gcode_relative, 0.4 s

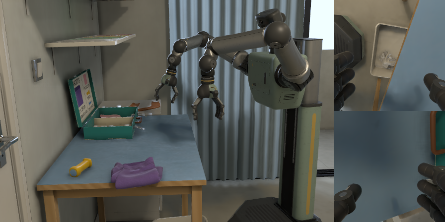R 576 -297 933, 24 -7 -97, 92 -31 25, 72, tips 0 -45 145, 23 44 147, 0 44 147, -23 44 147. L 498 213 951, 1 0 -100, 100 0 1, 89, tips 0 54 145, 23 -53 147, 0 -52 147, -23 -53 147. Base. Camera 1001 1646 1352, -21 -95 -24, -97 22 -3

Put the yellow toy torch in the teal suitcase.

T1 G91 G1 X-0.1 Y-0.2 Z0.0 A0.0 B0.0 C0.0 S72.0
T2 G91 G1 X-0.1 Y-0.2 Z0.1 A0.0 B0.0 C0.0 S89.5
M100 (base) 20.7 116.9 -1.7
